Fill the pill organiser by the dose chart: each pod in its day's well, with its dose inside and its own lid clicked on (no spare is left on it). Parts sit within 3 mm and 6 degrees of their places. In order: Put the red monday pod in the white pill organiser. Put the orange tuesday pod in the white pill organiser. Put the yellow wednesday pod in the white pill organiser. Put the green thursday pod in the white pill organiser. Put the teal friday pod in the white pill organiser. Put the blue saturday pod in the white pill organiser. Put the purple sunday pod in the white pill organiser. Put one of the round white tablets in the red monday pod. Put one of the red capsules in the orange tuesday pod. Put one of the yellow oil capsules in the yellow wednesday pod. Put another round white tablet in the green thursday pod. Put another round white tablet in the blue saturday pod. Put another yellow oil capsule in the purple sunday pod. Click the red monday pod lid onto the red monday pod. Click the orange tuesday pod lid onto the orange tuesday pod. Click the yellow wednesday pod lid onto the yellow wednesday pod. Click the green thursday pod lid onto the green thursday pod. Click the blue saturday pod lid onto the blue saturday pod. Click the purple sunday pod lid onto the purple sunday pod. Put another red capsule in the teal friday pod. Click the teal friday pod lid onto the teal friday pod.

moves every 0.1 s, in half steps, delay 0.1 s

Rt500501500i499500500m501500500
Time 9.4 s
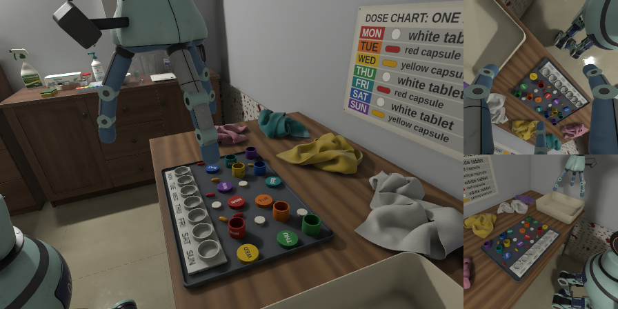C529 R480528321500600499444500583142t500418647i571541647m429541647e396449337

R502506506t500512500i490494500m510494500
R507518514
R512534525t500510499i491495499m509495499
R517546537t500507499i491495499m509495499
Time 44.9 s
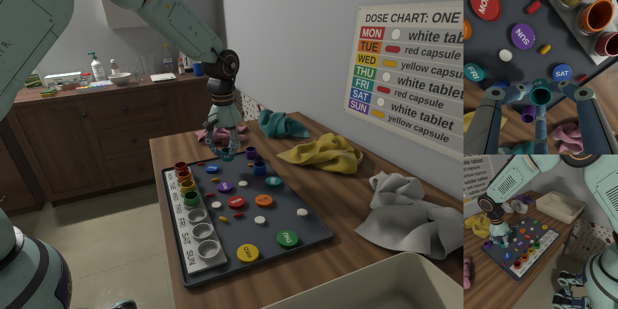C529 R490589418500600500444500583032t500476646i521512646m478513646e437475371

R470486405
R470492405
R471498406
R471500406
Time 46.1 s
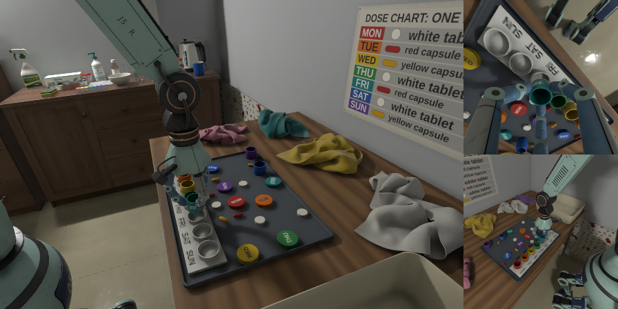C529 R472592366499600500444500583032t500476646i521512646m478513646e426458348

R500504500
hold
hold
R500506500
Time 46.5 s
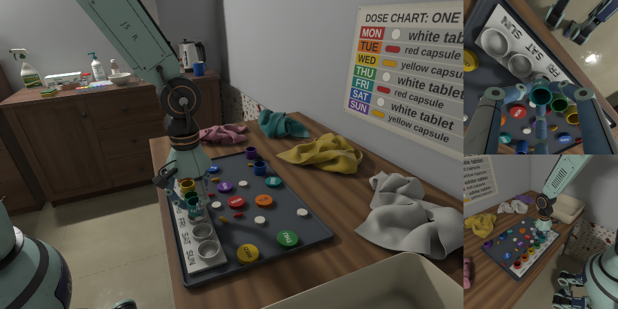C529 R472594365499600500443500582032t500476646i521512646m478513646e427459348

R499512498i487494495m512493495
R499518498
R499520498
R500516500
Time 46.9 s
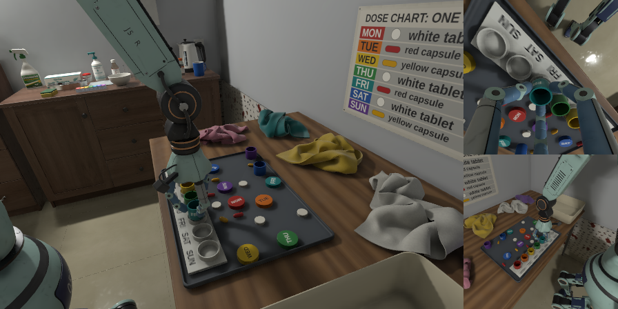C529 R472597365499600500444500583032t500476646i520512647m478512646e429460349

R500512500t500507498i490495496m510494496
Rt500505498i492496496m508496496
hold
R500500500
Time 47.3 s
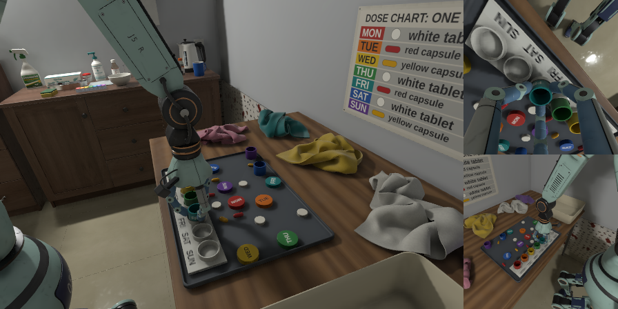C529 R472599365499600500444500583033t500476646i520512646m478512646e431462350

Ri492496497m509496497
Rt500504499i494497498m507497498
Rt500501499i498499499m502499499
R500498500t500499500i501500500m499500500
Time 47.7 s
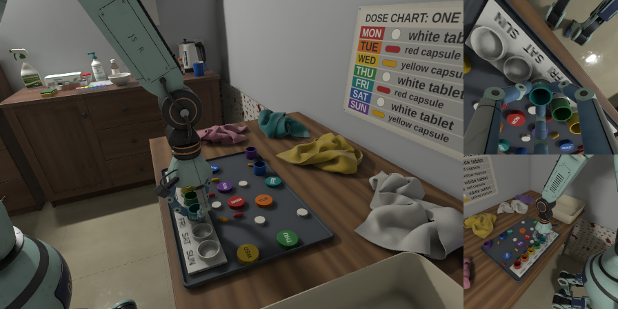C529 R472599365499600500443500583033t500476646i521512646m477513646e431462350

Rt500497500i503502500m497501500
R500496500t500495500i504503500m496502500
R500484500t500494500i506503500m495503500
R502470503i504502500m498502500
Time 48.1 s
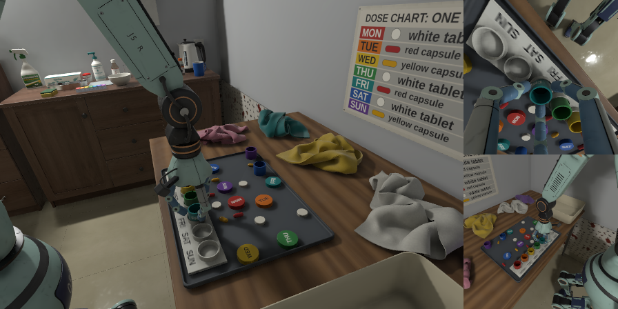C529 R472598365499600500443500582041t500471646i524515646m474514646e430461350

R515470519
R533478538
R548488557
R556494569
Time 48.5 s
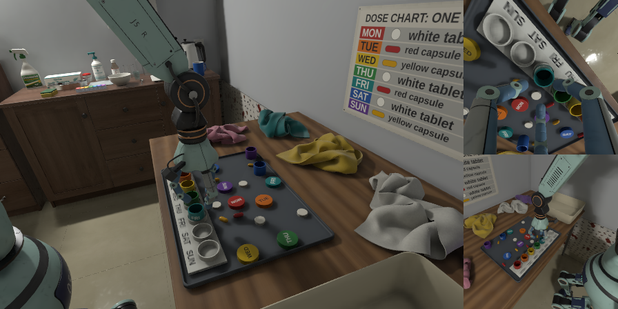C529 R477592371499600499444500583047t500468646i527516646m473516646e428460349

R562498574
R562498574
R559500573
R561500572
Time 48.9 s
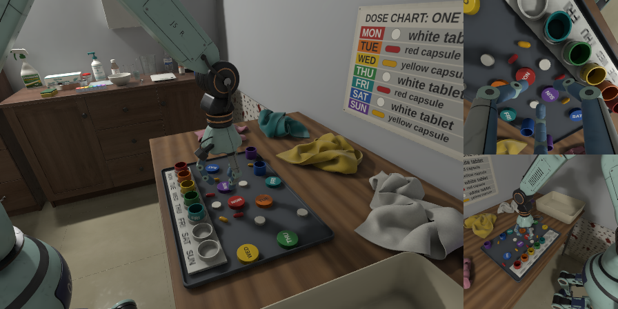C529 R491591387499600499444500583047t500468646i527516646m473516646e436467356

R562500574
R562502574
R560502575
R558502572
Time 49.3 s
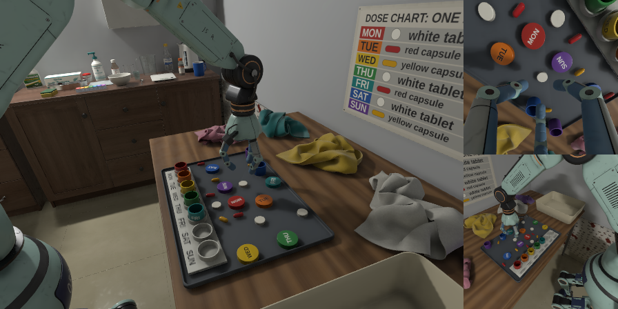C529 R506592405499600499444500583047t500468646i527516646m473516646e446480367

R549504559
R536508543
R521514524
R507518507
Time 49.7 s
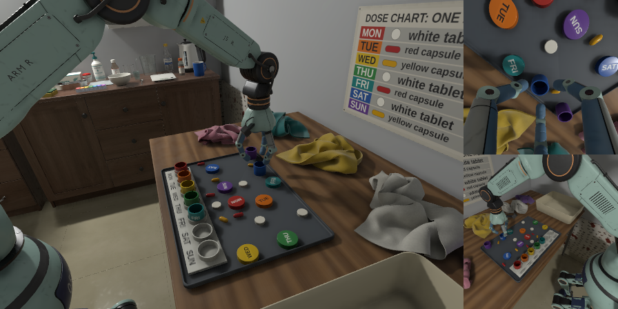C529 R514593414499600499444500583047t500468646i527516646m473516646e451489371

R500512500
hold
hold
R500510500
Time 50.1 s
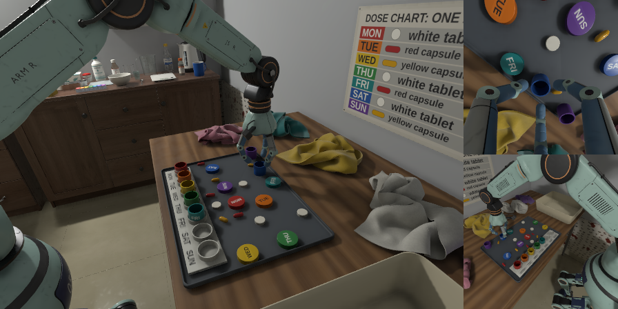C529 R514595415499600499444500583047t500468646i527516646m473516646e452491372

R500522500
R502526499
R502522499
R500514500
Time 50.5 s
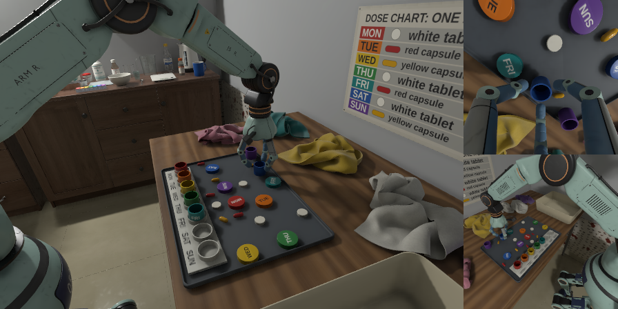C529 R515600415499600499444500583047t500468646i527516646m473516646e453493373

R500510500
hold
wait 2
Rt500504500i496497500m503498500
hold
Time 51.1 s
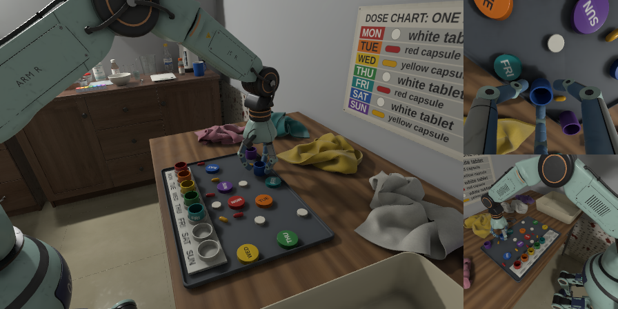C529 R515601415500600499444500583047t500468646i527516646m473516646e453494373

Rt500504500m503498500
Rt500504500i496498500m503498500
Rt500504500i496498500m503498500
Rt500504500i496498500m503498500
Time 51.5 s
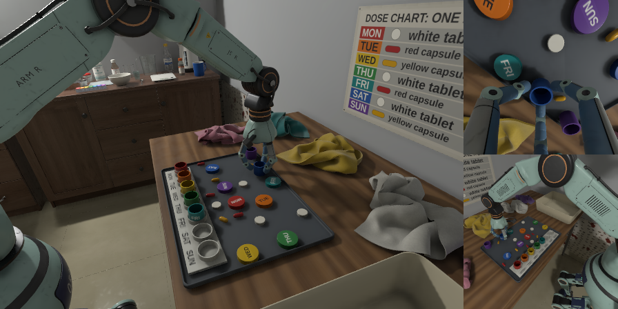C529 R515601415500600499444500583038t500473646i523513646m476513646e453494373

Rt500499500i499500500m500501500
Rt500503499i495497498m504498499
Rt500507497i490494495m509495496
Rt500510496i488493494m512493495
R500490500
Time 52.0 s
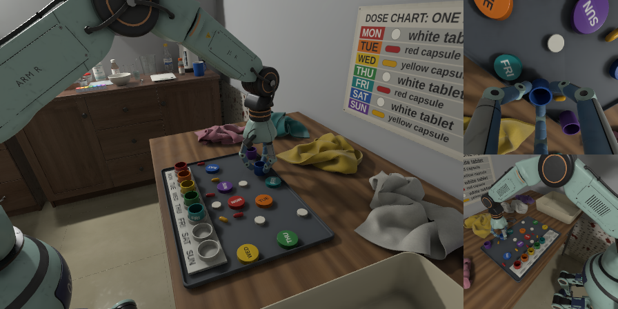C529 R515601415500600499444500583034t500475646i521512646m478513646e453494373

R500472500
R491458487
R477450462
R463454438
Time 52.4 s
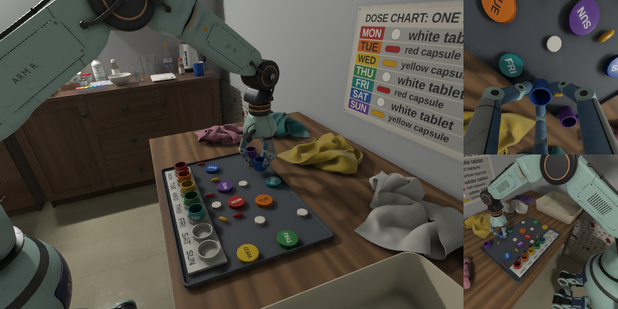C529 R514596414500600499444500583033t500476646i520512646m478512646e451490372

R452470421
R447482410
R444490405
R445494407
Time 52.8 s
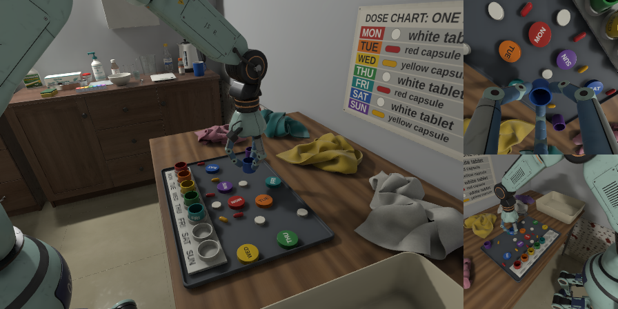C529 R504589398500600500444500583033t500476646i520512646m478512646e443475362

R445496407
R446498406
R445500404
R445504407
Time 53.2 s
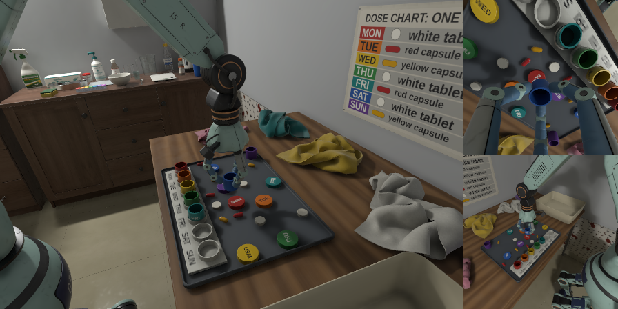C529 R492588377500600500444500583033t500476646i520512646m478512646e434464352

R445506407
R452512419
R463520438
R478522464
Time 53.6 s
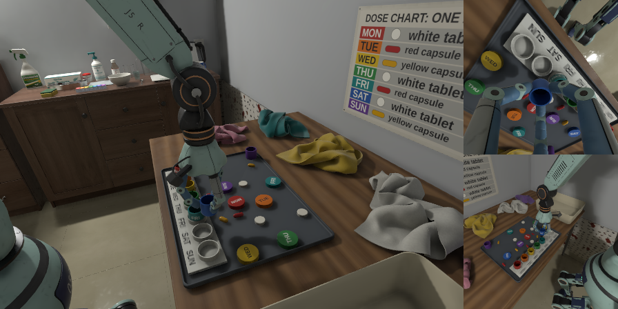C529 R480589358500600500444500583033t500476646i520512646m478512646e427458345

R492522484
R499516498
R500508500
Ri490494496m511492495
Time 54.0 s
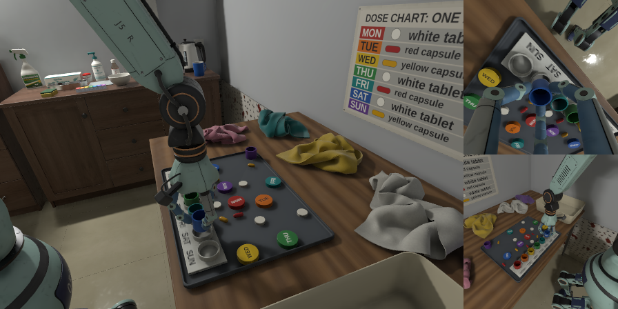C529 R477594353499600500443500583033t500476646i520512646m478512646e429459344

hold
hold
R500506500
R499512498
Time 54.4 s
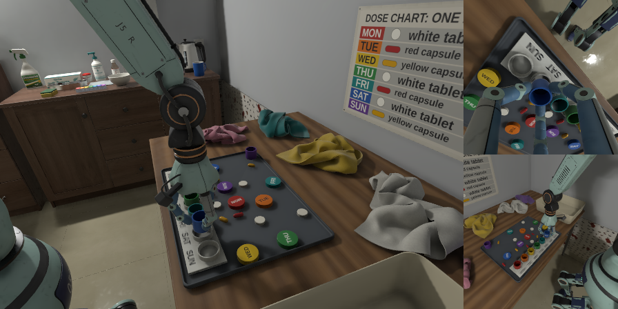C529 R477594353499600500443500582033t500476646i520512646m478512646e429459344

R499518498
R499520498
R498518501
R500514500
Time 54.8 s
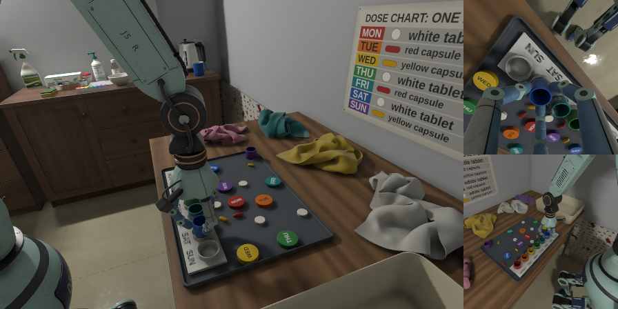C529 R476598352499600500443500583033t500476646i520512646m478512646e432461345

Rt500507498i492495497m509494496
hold
Rt500508497i491494496m510494495
Rt500506498i494496498m507495497
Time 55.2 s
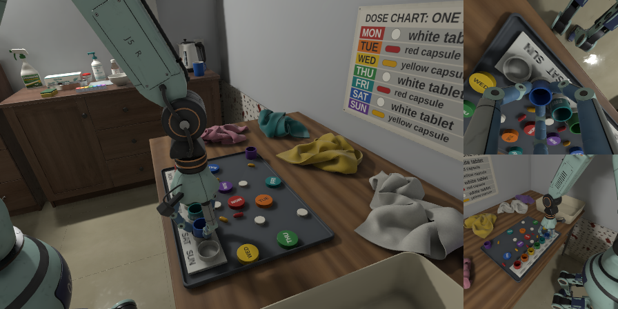C529 R476599352499600500443500582033t500476646i520512646m478512646e433462345

Rt500504498i495497498m505496498
Rt500501500i498499500m502499500
R500498500t500499500i501500500m499500500
Rt500497500i503501500m498501500
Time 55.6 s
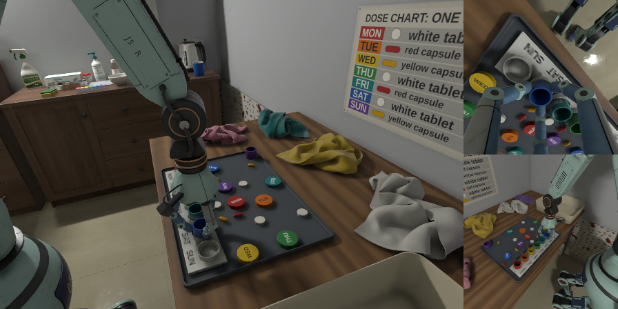C529 R476599352499600500443500582034t500475646i521512646m477512646e433462345

R500496500t500495500i504502500m496502500
R500484500t500494500i506503500m495503500
R501472504t500496500m497502500
R508470523i503502500
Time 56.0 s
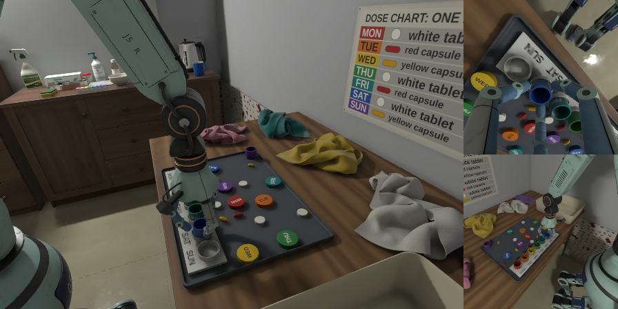C529 R477597352499600500443500582043t500470646i525514647m474514646e431461345

R518476548
R529486575
R534494593
R535498599
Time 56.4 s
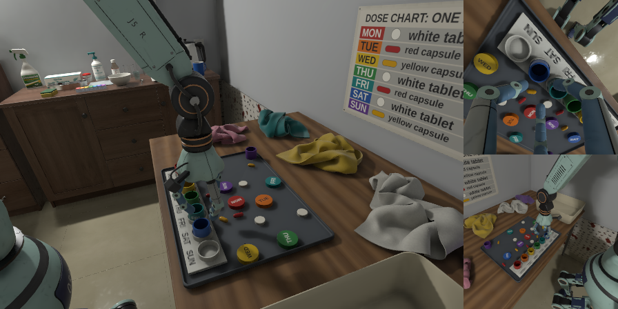C529 R480592362499600499444500583048t500468646i528516647m472515646e430460347

R536500596
R536500596
R535500599
R535500599
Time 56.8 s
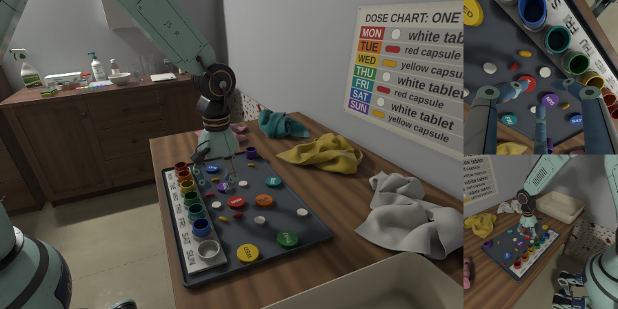C529 R488592384499600499444501583048t500468646i528516647m472515646e435466356

R536500596
R536500596
R534502597
R534502597
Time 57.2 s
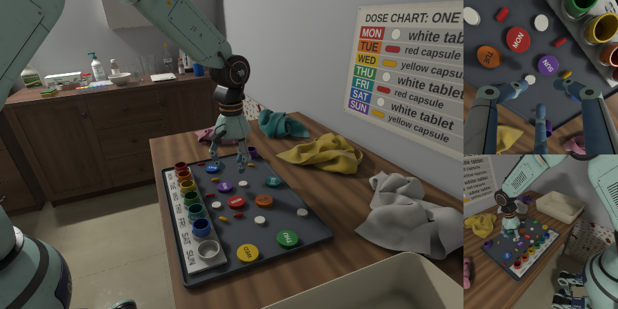C529 R497592405499600499444501583048t500468646i528516647m472515646e441476366

R536502596
R537502598
R535502595
R529504579
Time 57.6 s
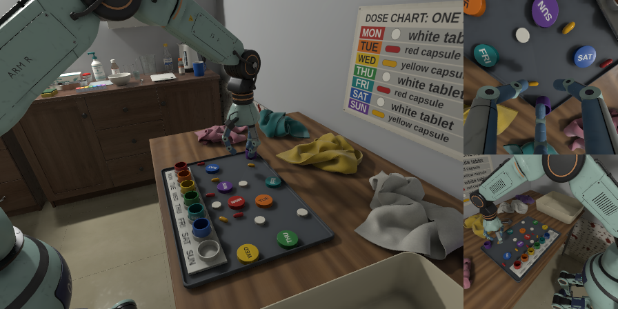C529 R505592427499600499444501583048t500468646i528516647m472515646e447489377

R521508560
R512514533
R504516509
R500510500
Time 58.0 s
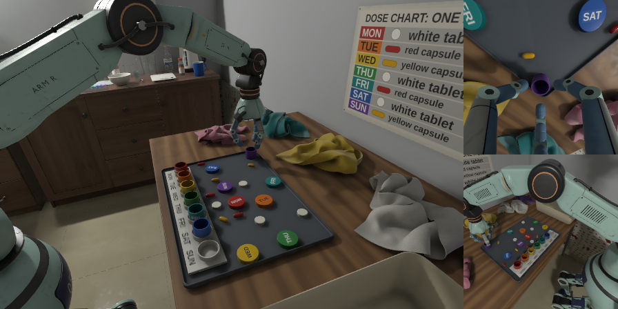C529 R510594440499600499444501583048t500468646i528516647m472515646e450502385

hold
hold
hold
R500512500
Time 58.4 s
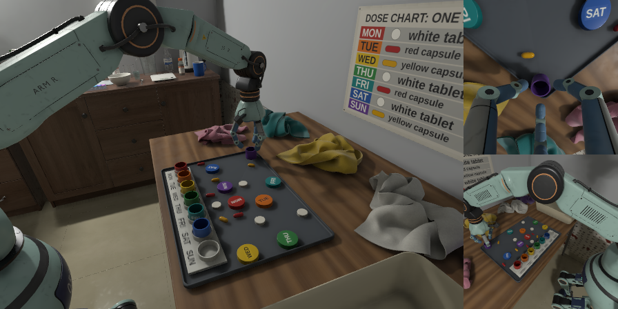C529 R510595440500600499444500583048t500468646i528516647m472515646e450503385

R500524500
R500524500
R500518500
R500514500
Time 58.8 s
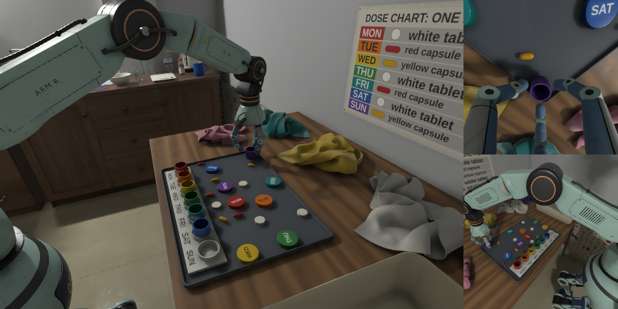C529 R510599440500600499444500583048t500468646i528516647m472515646e451504385

R500510500
hold
R500502500
hold
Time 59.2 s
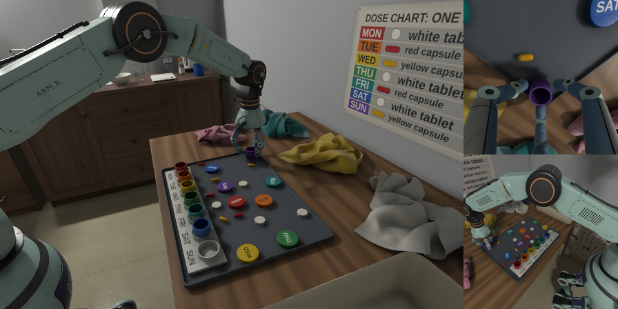C529 R510601440500600499444500583048t500468646i528516647m472515646e451505386

hold
Rt500504500i496497500m504499500
hold
Rt500504500i496498500m503498500
Rt500504500i496498500m503498500
Rt500504500i496498500m503498500
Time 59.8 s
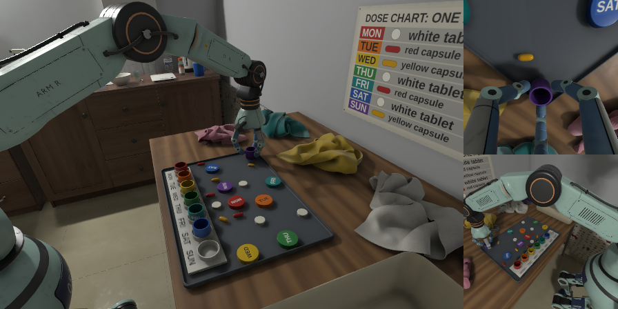C529 R510601440500600499444500583040t500472646i524514647m476514646e451505386

Rt500504500i496498500m503498500
Rt500499500i499500500m499500500
Rt500503499i495497498m504498499
Rt500507497i490494495m509495496
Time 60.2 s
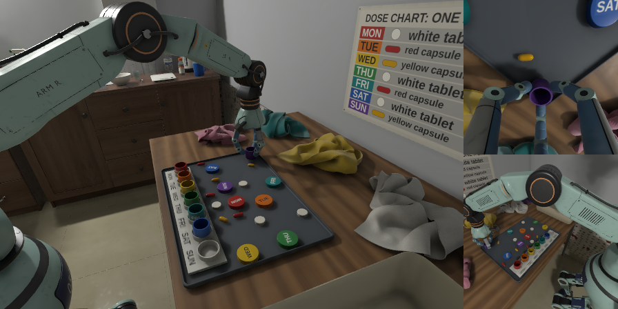C529 R510601440500600499444500583036t500474647i522513647m477513646e451505386

Rt500510496i488493494m513493495
R500496500
R500482500
R498466494
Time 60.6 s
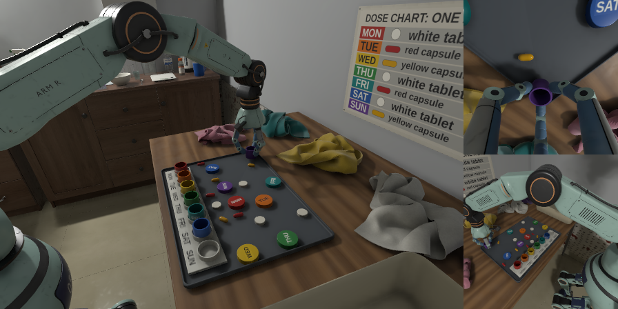C529 R510600440500600499444500583032t500476646i520512646m478513646e451505385

R493452471
R485448442m511493495
R479456418
R473470407
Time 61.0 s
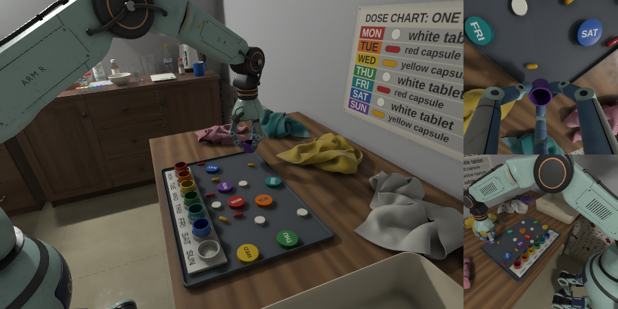C529 R507590431500600500444500583032t500476646i520512646m478512646e448494381

R473478403
R473484400
R473488400
R472490398
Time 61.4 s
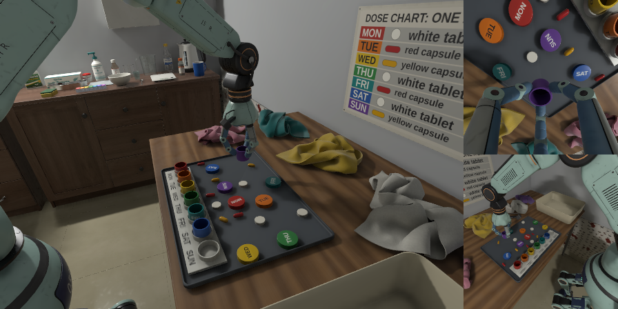C529 R501586410500600500444500583032t500476646i520512646m478512646e442478368

R472494398
R473496400
R472498401
R472500401
